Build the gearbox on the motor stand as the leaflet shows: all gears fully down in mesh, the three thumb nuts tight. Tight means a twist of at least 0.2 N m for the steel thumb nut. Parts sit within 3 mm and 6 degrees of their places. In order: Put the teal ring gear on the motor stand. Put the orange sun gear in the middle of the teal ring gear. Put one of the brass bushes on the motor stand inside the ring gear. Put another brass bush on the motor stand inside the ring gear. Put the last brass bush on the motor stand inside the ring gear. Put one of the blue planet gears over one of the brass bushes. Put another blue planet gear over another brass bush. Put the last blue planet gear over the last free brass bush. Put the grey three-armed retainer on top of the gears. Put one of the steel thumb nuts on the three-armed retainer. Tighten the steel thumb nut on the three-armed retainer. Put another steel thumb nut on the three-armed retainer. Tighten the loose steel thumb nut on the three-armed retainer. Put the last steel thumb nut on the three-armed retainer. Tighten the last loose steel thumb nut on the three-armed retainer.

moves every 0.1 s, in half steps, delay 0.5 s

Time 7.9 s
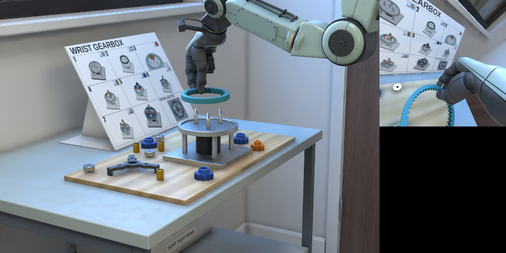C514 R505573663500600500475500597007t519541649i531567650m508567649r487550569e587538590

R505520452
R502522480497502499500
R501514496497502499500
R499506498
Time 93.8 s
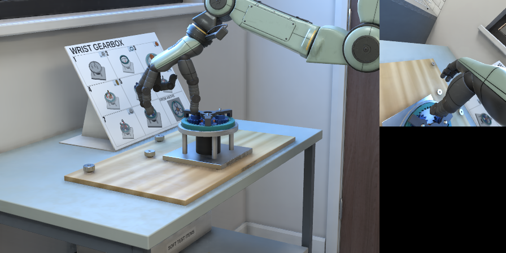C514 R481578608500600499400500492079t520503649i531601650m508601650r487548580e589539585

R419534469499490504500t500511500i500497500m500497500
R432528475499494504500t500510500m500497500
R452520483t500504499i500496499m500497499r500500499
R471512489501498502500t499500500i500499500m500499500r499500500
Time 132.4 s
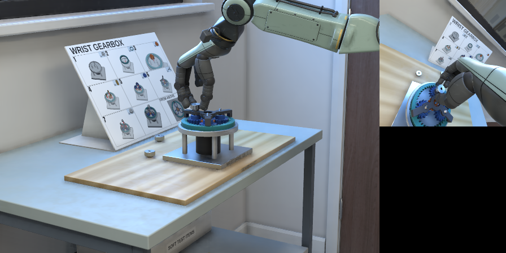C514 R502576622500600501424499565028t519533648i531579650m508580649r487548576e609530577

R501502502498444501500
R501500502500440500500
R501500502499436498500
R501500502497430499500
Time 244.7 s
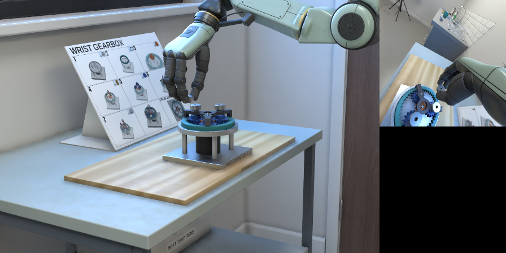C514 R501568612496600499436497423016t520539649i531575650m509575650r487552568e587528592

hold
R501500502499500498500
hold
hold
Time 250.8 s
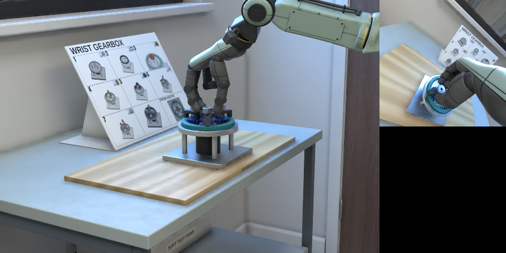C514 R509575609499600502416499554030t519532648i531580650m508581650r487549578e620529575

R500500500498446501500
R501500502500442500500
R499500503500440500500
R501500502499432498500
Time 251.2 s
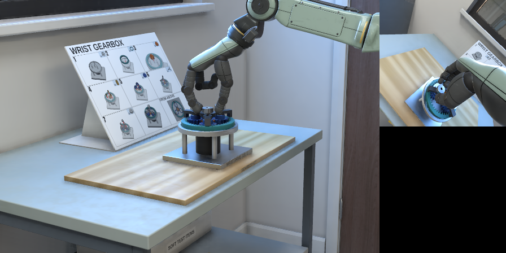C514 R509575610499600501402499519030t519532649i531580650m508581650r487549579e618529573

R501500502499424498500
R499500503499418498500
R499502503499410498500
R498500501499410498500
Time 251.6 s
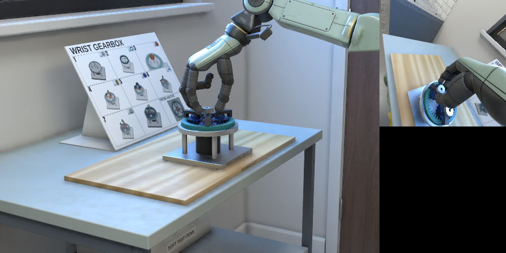C514 R509575610498600500403498476030t519532649i531580650m508581650r487549579e610530576

R498498501499424496500
R500498500499446496500
R502500499499472496500
R502500499
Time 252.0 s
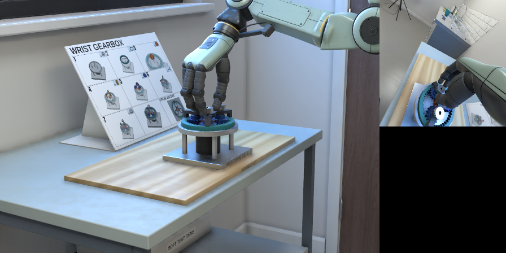C514 R509575610498600500435498424030t519532649i531580650m508581650r487549579e595530587

hold
hold
Rt500502500i500498500m500498500
R500500500500502500500t500504500i500496500m500496500
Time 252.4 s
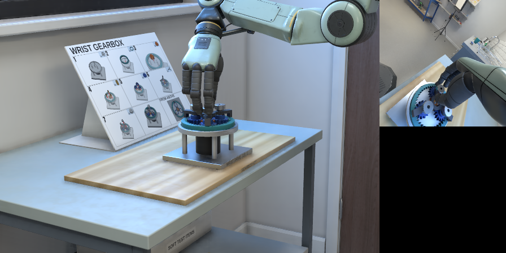C514 R509575610499600498472498404030t519532649i531580650m508581650r487549579e583527594

Rt500504500i500496500m500496500
R500500500502504499500t500504500i500496500m500496500
R500500500502512499500t500504500i500496500m500495500
R500500500500524500500t500504500i500500501
R503500501501556502500t500504499i499498499m500498499
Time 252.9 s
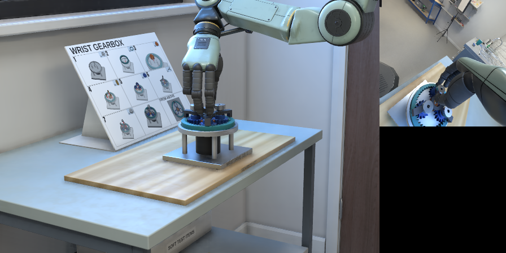C514 R509575610500600498472498404028t519533649i531579650m508580650r487549579e583527594

R503502501501584502500t502514496i499493498m500495497r500500497
R504500499501592502500t503521493i498488496m500492496
R501500497501590502500t503518494r500500496
R501500497501582502500t504519494i498488496m500491497r500500497
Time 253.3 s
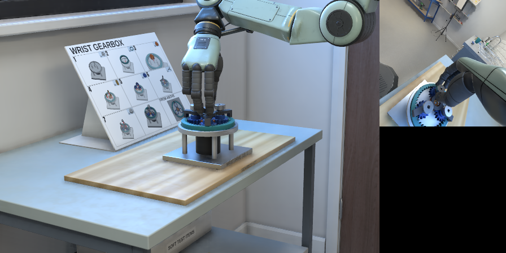C514 R509575610500600499465499406019t519537649i531575650m508575650r487549579e585528592

R499500498501574502500r500500497
R499500498501568502500t504518494r500500497
R499498498501562502500m499493497r500500497
R499500498503558501500t504517495i498489497r500501497
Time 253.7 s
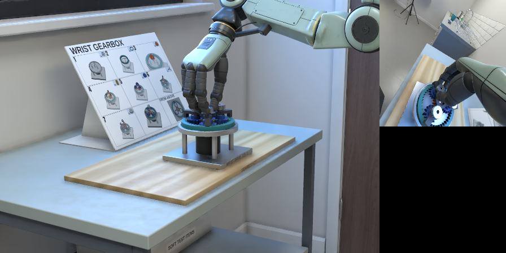C514 R509575610499600499418499442016t518539648i531576650m508574649r487549577e602530581

R499500498503556501500i498490497m500494497r500501497
R499500498501552502500m500494498r500501497
R499500498501550502500m500495498
R497500499500550500500r500501498
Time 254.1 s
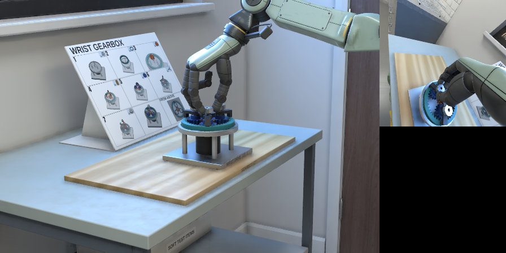C514 R509575610499600500400499493016t518539648i531575650m508573649r487549573e614530574

R497500499502550499500t504516495r500502499
R497500499502552499500
R497500499500554500500
R496500499500556500500
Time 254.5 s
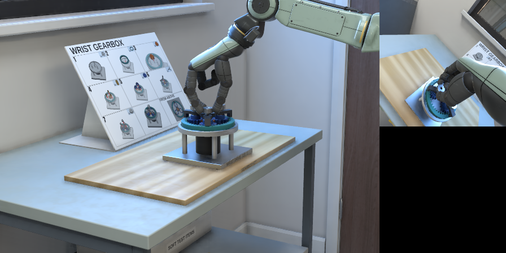C514 R509575610499600500406498534016t519538648i531575650m508573649r487550569e620529573

R496500499502562499500
R496500499502568499500
R496500501499576498500
R496500501499582498500
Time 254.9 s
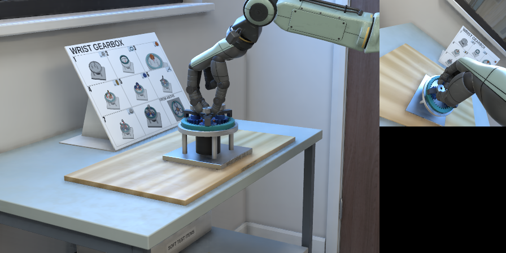C514 R509575610499600501426498568016t519538648i531575650m508573649r487552568e619530577

R496500501499578498500
R496500501499568498500t505518495
R496500501499548498500
R497500503501522497500
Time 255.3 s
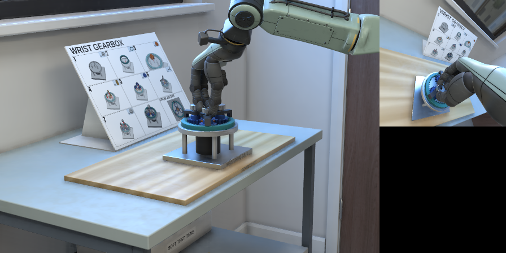C514 R509575609499600502467498594016t519538648i531574650m508573649r487552568e607530579

R499500503499506498500
hold
R499500503499500498500
Rt503510498i499495499m500497499
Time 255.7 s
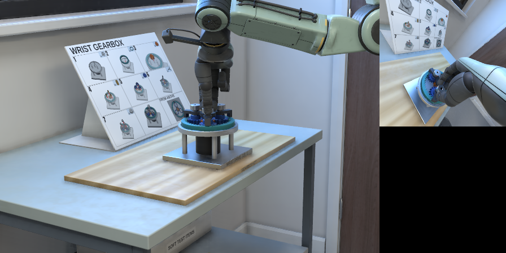C514 R509575609499600502521498598016t518538648i531574650m508573649r487552568e591530579

R499500503499498498500t500501500i500499500m500499500
R499500503499492498500t500499500i500501500m500501500
R498500501500484500500
R498500501500464500500i500501500m500502500
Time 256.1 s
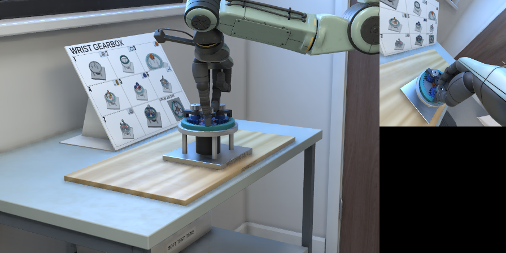C514 R509575609500600502526498596016t518538648i531574650m508573649r487552568e590529579

R500502500499436498500t501500500i500502500
R502502499500418500500t501497500i500504500m500504500
R504500501500418500500i500504500m500504500
R504498501499424503500
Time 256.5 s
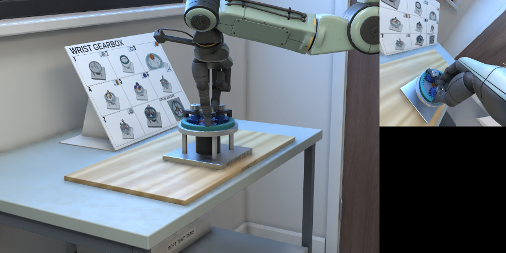C514 R509575610500600502522498597020t517535649i531575650m508574649r487552568e592530579

R503500501499430503500r500498505
R502502499501436502500i500501500r500497508
R502502499501442502500t501500500r500497508
R500500500500446500500m501501500r500499506
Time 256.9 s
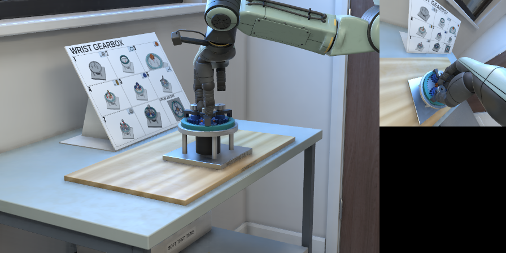C514 R508576610501600502473498596025t518534649i531578650m507577649r487552568e608530579

R501500502498448501500r500500504
R501500502498448501500r500500503
R503502501500450500500
R500500500500450500500
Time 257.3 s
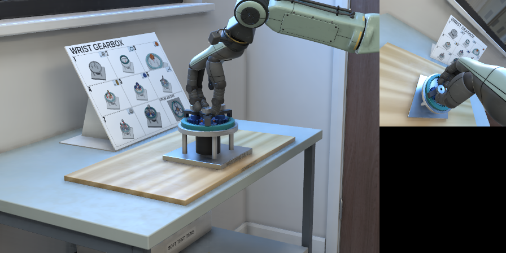C514 R509575610499600502429498571028t519532649i531580650m508579650r487549574e619529576

R500500500498450501500
R501500502498448501500
R501500502500444500500
R501500502500440500500
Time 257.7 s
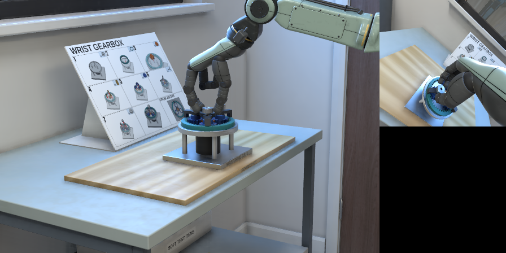C514 R509575610499600501407499537029t519532649i531580650m508580650r487549579e619529573

R499500503500438500500
R499500503499430498500
R501500502499422496500
R499500503499414496500
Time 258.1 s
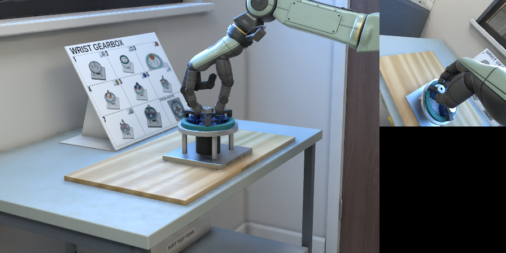C514 R509575610498600500400499498029t519532649i531580650m508580650r487549580e614530574

R499500503499406498500
R498500501499416498500
R500500500499434496500
R500500500499460496500
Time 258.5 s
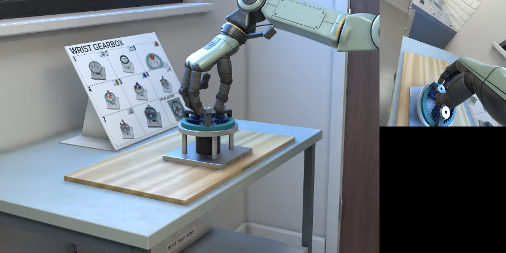C514 R509575610498600500414498450029t519532649i531580650m508580650r487549580e601530582

hold
R502500499499498498500
hold
Rt500501500i500499500m500499500
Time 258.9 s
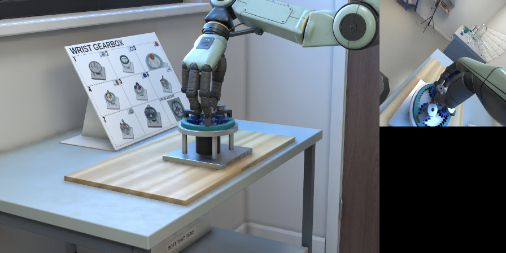C514 R509576610498600499461498408029t519532649i531580650m508580650r487549580e585528593

Rt500505500i500495500m500496500
hold
Rt500505500i500495500m500495500
R502500499500502500500t500504500i500499500m500495500
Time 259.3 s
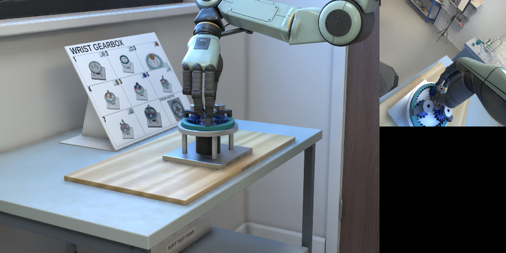C514 R509575610499600498472498404029t519532649i531580650m508580650r487549580e583527594

R502500499500510500500t501506498i499496499m499497499r500500499
R500500500499522498500t502516495i499491497m499494497r500500497
R502500499502550499500t502518494i499491497m499493496r500500496
R502500499502580499500t502515496m500494498
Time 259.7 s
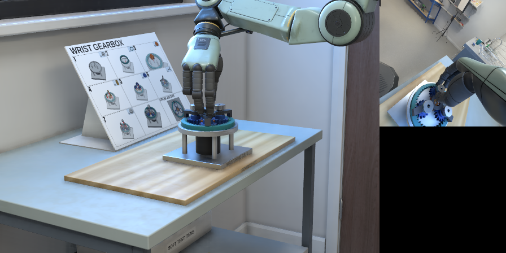C514 R509575610499600498472498404020t519537649i531576650m508576650r487549580e583527594

R501498497501592502500t502515496m500494498r500500497
R501498497501590502500t502517494i498491497m500492497r500500497
R501500497501582502500t503520494i498490497r500500497
R499500498503574501500t503519494r500501497
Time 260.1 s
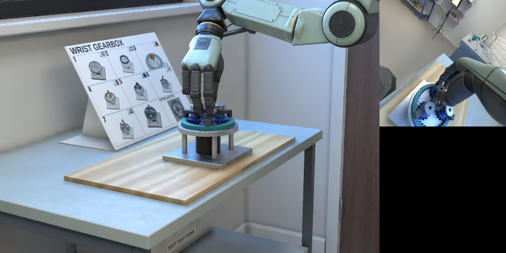C514 R509576610500600499453499412016t519539648i531574650m508574649r487549577e588528591

R499498498503568501500t503518494r500501497
R499498498501564502500i498491497r500501497
R500500500501558502500
R500500500503554501500t503517495r500501498
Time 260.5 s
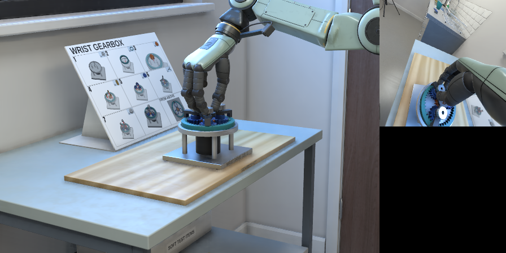C514 R509576610500600499408499460016t519539648i531574650m508575649r487549573e605530579

R499500498503552501500
R499500498503550501500
R498500501500550500500m500493497r499501499
R498500501500550500500
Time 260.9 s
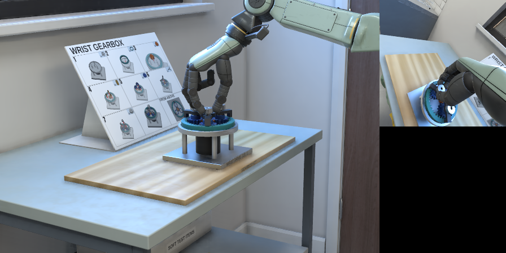C514 R509576610499600499400499508016t519539648i531574650m508575649r487550570e616530573

R498500501502550499500
R498500501502554499500
R498498501500558500500
R498500501500562500500
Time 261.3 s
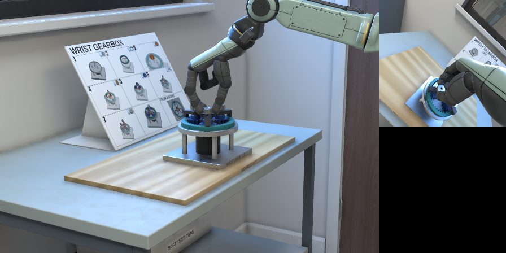C514 R509576610499600501411499545016t519539648i531574650m508574649r487551568e620529574

R498500501500566500500
R498500501500572500500
R498500501499580498500
R496500501499580498500
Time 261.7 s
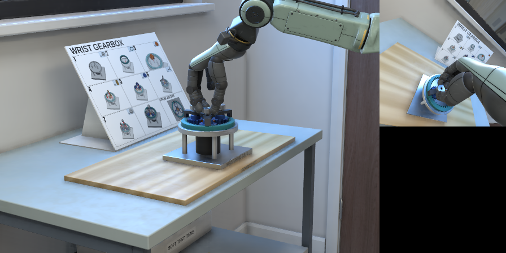C514 R509575609499600501437498577016t519539648i531574650m508574649r486551568e617530577

R499500503499570498500
R499498503499554496500
R499500503499528496500
R501500502499508498500
